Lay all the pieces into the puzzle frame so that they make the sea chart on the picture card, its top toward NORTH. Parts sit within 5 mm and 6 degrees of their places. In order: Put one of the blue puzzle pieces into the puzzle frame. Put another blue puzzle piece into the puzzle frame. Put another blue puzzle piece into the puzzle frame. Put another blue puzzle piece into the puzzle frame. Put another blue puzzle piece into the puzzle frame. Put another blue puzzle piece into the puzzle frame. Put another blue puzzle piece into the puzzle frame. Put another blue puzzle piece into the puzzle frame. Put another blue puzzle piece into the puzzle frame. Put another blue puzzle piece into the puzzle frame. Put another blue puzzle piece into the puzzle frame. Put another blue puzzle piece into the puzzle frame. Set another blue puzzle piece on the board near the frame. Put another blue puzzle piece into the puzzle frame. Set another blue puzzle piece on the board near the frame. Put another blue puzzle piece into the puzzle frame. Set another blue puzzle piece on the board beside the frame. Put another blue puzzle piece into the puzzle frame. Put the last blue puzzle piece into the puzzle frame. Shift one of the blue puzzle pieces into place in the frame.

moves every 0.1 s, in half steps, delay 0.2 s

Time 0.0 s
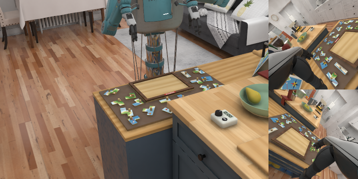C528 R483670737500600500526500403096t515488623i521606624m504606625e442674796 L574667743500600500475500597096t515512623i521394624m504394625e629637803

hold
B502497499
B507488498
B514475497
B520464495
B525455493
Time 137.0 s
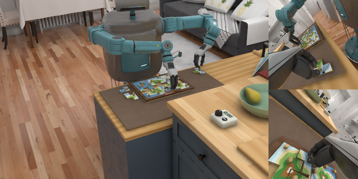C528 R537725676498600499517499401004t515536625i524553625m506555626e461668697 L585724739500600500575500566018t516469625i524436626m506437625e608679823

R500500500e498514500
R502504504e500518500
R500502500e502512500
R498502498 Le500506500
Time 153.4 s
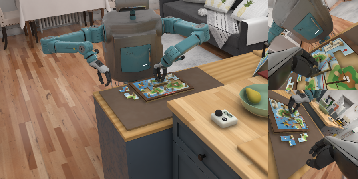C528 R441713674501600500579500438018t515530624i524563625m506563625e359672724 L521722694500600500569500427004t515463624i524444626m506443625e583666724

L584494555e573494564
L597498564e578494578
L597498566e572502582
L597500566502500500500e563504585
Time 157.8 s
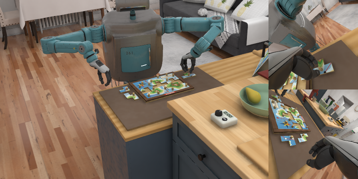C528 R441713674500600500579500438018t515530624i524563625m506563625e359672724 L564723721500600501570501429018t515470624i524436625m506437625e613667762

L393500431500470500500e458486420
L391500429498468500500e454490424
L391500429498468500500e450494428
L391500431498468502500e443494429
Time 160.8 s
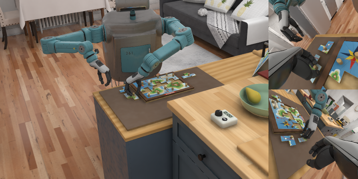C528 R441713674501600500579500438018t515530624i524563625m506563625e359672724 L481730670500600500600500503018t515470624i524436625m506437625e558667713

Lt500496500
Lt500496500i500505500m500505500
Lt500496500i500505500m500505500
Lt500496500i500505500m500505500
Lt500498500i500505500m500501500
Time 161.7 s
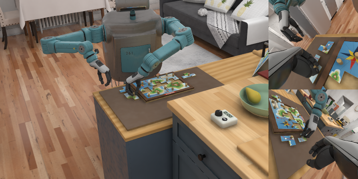C528 R441713674501600500579500438018t515530624i524563625m506563625e359672724 L481730670500600500600500503005t515465625i525445626m506444626e558667713

L500468500
L502460500
L513458507e517468509
L533464519
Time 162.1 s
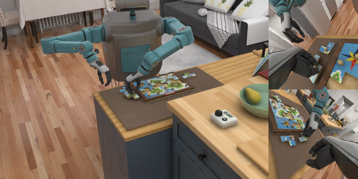C528 R441713674501600500579500438018t515530624i524563625m506563625e359672724 L481726670500600500600500503005t515464624i524444625m506444626e558665714

L562476533
L587490547e589480537
L598498554e600484550
L600498556e596490556
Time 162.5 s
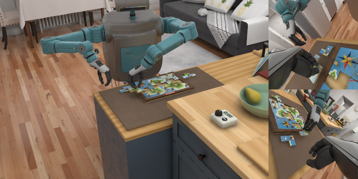C528 R441713674501600500579499438018t515530624i524563625m506563625e359672724 L488719673500600500600500503005t515464624i524444625m506444626e566659717

L600500556e591498561
L600500556e587498569
L602502556502498498500e582506575
L602502556e576508580
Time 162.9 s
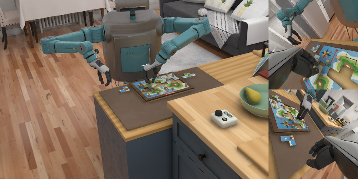C528 R441713674501600500579499438018t515530624i524563625m506563625e359672724 L509719685500600499600500503005t515464624i524444625m506444626e586657728

L600500554e569508586
L598500554e561512587
L592502551e552514584
L581504544502500500500
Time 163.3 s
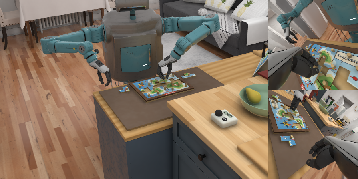C528 R441713674501600500579499438018t515530624i524563625m506563625e359671724 L530719696500600499600500505005t515464624i524444625m506444626e603658745

L558512531
L535524519
L515528507
L504524502
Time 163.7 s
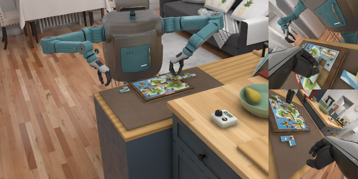C528 R441713674501600500579499438018t515530624i524563625m506563625e359672724 L546720705499600500600501505005t515464624i524444625m506444626e611662760

L500514500
L500506498
hold
hold
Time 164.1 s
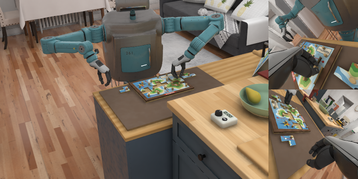C528 R441713674501600500579500438018t515530624i524563625m506563625e359672724 L548724706500600500600500505005t515464624i524444625m506444626e612664761

hold
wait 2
L500502500496504500500
L502504500492506499500
L502506502
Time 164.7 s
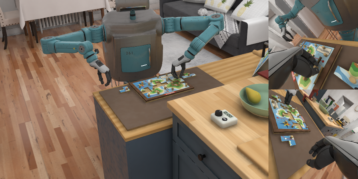C528 R441713674501600500579500438018t515530624i524563625m506563625e359672724 L548725706500600500600500504005t515464624i524444625m506444626e612664761

L500506502498502500500
L500506498
hold
L500502500
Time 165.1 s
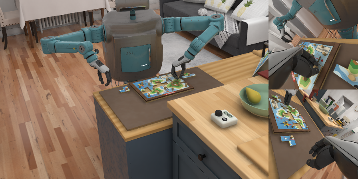C528 R441713674501600500579500438018t515530624i524563625m506563625e359672724 L548726706500600497600500502005t515464624i524444625m506444626e612665762

L500500504
L500502502
L500502498
L500502498
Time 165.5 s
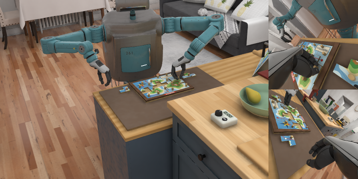C528 R441713674501600500579500438018t515530624i524563625m506563625e359672724 L548726706500600497600500501005t515464624i524444625m506444626e612665762

L500500502
hold
L500502500
L500504498
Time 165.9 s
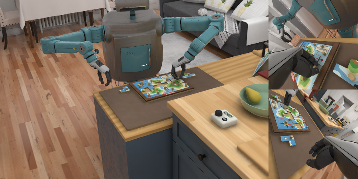C528 R441713674501600500579500438018t515530624i524563625m506563625e359672724 L548727706500600497600500501005t515464624i524444625m506444626e612665762

L500506500
L500506502
L498506502t500498499i500501500
Lt500499500m500501500
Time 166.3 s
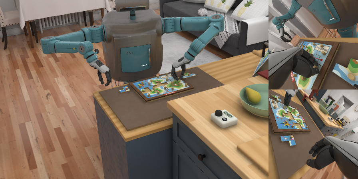C528 R441713674501600500579500438018t515530624i524563625m506563625e359672724 L548727706500600497600500501005t515464624i524444625m506444626e612665761

L500502500t500501500i500499500m500499500
Lt500501500i500498500m500498500
Lt500502500i500497500m500497500
Lt500503500i500497500m500497500
Lt500506500i500493500m500494500
Lt500506500i500493500
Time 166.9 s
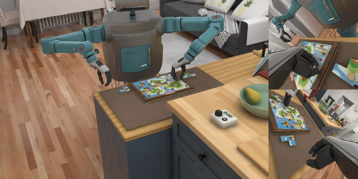C528 R441713674501600500579500438018t515530624i524563625m506563625e359672724 L548728706500600497600500501009t515466625i524442625m506442626e612666761

Lt500505500i500494500
Lt501504500
R502500502 L500498500t501501500
R511504507 L500490500t500499500
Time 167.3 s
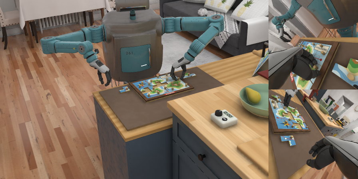C528 R441713674501600500579500438018t515530624i524563625m506563625e359672724 L548728706500600497600500501021t515472624i524435625m506437626e612666761

R527506512 L502480502t500497500i500501500
R552514524e523496466 L509472509500494500500i500502500e504486520
R573518536 L522470522502486500500
R583520541 L545476542502474500500
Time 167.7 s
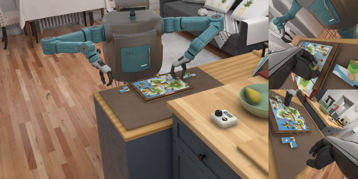C528 R444714675500600500579500438018t515530624i524563625m506563625e360672722 L548726706500600497600500502021t515471624i524435625m506437626e613665762

R583520539 L562486557504464500500
R580520534500500500500 L563496561504462500500
R570518530 L556500555504466500500
R546520522 L539506537502476500500
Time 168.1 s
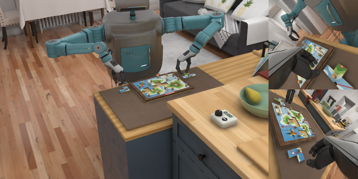C528 R462719684500600500579500438018t515530624i524563625m506563625e369672711 L558721716501600498597500522018t515470624i524436625m506437626e616666777

R525520516 L524510522502486500500
R509518509 L509514511
R504514504 L504512504
L500506500500500500500
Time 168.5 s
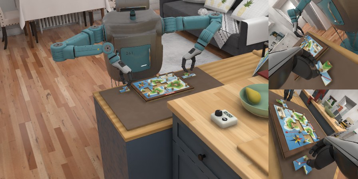C528 R471723688500600500578500438018t515530624i524563625m506563625e378675702 L566723723500600500593500537018t515470624i524436625m506437626e617672794

L500502498
hold
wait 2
R544486501 L489486489500494500500
R586474503e591484445 L472476472500486500500
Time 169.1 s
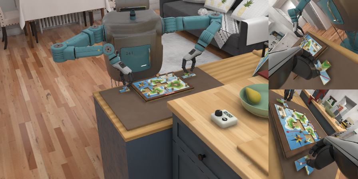C528 R471724688500600500579500438018t515530624i524563625m506563625e378676702 L566724723500600500593500537018t515470624i524436625m506437626e617672794

R594482503e598486448 L452482446500474500500
R572498504e577496466 L434494427500464500500
R540506501 L420498417500458500500
R514508499 L418500417498458500500e479456388
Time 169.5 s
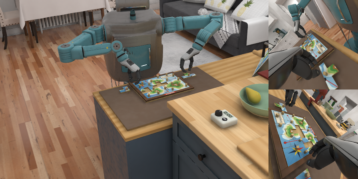C528 R485721688500600500579500438018t515530624i524563625m506563625e392674694 L561721717501600500589499546018t515470624i524436625m506437626e617669788

L424500424498460502500
L433500433498464502500
L454502452498474502500
L472506472498486502500
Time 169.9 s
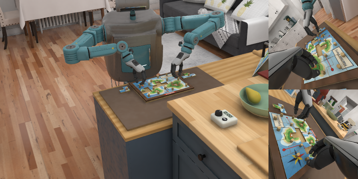C528 R490722689500600500578500438018t515530624i524563625m506563625e398675692 L544721701501600501571499570018t515470624i524436625m506437626e613661766

L489508487498494500500
L496506494
hold
hold
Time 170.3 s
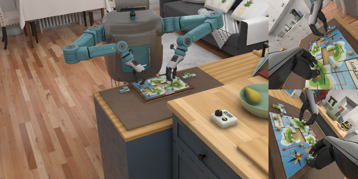C528 R490722689500600500579500438018t515530624i524563625m506563625e398675692 L537721694500600501562500578018t515470624i524436625m506437626e609658756

hold
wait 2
R502514500 L500514502
R502528502 L500528502
R500532502 L500532502
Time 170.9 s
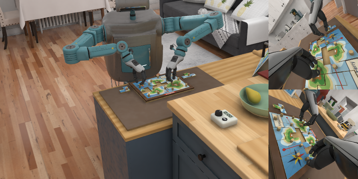C528 R490722689500600500579500438018t515530624i524563625m506563625e397675692 L537722693501600500562500578018t515470624i524436625m506437626e609659755

R500524500 L500524500
R500514500 L500512500
L500504500
hold
